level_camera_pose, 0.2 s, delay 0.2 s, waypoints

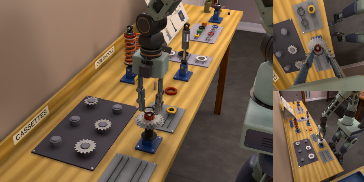R 39 651 965, 0 100 0, 92 0 -39, 40. Base. Camera 806, 0 53 85, 100 0 0
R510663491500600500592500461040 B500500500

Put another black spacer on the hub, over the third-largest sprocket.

R510665492500600501592501461036
